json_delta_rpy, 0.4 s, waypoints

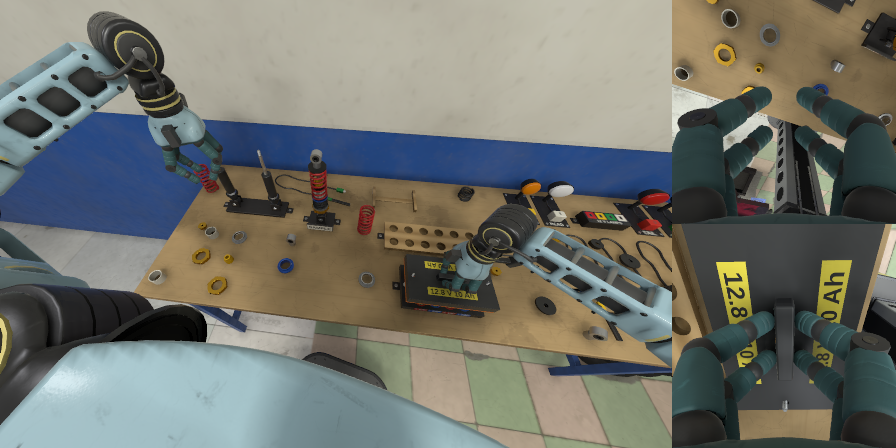R 426 -187 904, 0 0 -100, -98 -19 0, 14, tips 19 -15 130, 19 16 130, -19 16 131, -19 -14 131. L 389 418 1116, 0 -1 -100, 54 -84 1, 18, tips 18 17 131, 19 -17 131, -19 -18 131, -19 18 131. Base. Camera 121 24 1447, 55 19 -81, 32 -95 0

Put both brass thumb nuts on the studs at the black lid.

{"right": {"position": {"x": 16.3, "y": -22.1, "z": 56.1}, "rotation": {"roll": 0.0, "pitch": 0.0, "yaw": 21.1}, "grip": 0.19, "thumb": {"thumb_x": 0.0, "thumb_y": -4.4, "thumb_z": 1.1}, "index": {"index_x": 0.0, "index_y": 3.9, "index_z": 1.1}, "middle": {"middle_x": 0.0, "middle_y": 4.1, "middle_z": 0.6}, "ring": {"ring_x": 0.0, "ring_y": -4.6, "ring_z": -0.1}}, "left": {"position": {"x": 4.3, "y": 135.0, "z": -108.9}, "rotation": {"roll": 0.5, "pitch": -0.3, "yaw": 27.2}, "thumb": {"thumb_x": 0.0, "thumb_y": 0.1, "thumb_z": 0.0}, "index": {"index_x": 0.0, "index_y": 0.4, "index_z": -0.8}, "middle": {"middle_x": 0.0, "middle_y": -0.5, "middle_z": 0.0}, "ring": {"ring_x": 0.0, "ring_y": 0.2, "ring_z": -0.1}}, "base": {"forward": 0.0, "left": -0.1, "turn_left": 0.0}}
